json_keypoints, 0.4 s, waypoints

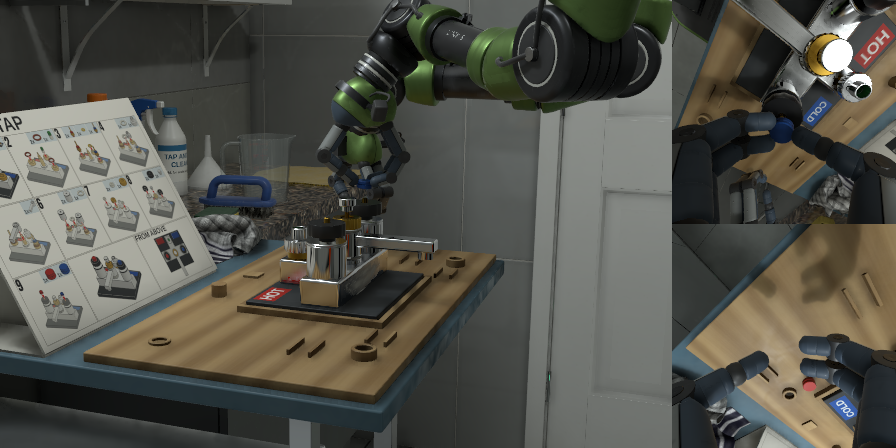R 548 -252 74, 0 0 -100, -83 56 0, 26, tips 0 -22 129, 12 21 130, -12 21 130. L 480 -77 154, 0 0 -100, 87 50 0, 13, tips 0 15 129, 12 -16 131, -12 -15 131. Base. Camera 52 1174 379, 34 -92 -21, -94 -35 0
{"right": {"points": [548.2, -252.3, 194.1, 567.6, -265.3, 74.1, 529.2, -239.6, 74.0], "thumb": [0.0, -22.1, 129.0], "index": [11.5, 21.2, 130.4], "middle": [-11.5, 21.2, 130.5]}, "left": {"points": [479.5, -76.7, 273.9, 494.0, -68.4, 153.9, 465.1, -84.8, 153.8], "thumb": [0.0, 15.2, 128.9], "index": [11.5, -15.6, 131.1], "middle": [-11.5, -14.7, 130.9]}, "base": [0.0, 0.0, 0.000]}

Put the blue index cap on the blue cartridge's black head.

{"right": {"points": [548.3, -252.8, 194.1, 567.7, -265.2, 74.1, 529.2, -239.5, 74.1], "thumb": [0.0, -21.5, 128.7], "index": [11.5, 21.2, 130.1], "middle": [-11.5, 21.3, 130.4]}, "left": {"points": [478.9, -76.9, 263.8, 487.7, -71.7, 143.8, 470.3, -81.6, 143.7], "thumb": [0.0, 12.0, 126.8], "index": [11.5, -9.7, 128.2], "middle": [-11.5, -9.9, 128.8]}, "base": [0.1, 0.3, 0.000]}
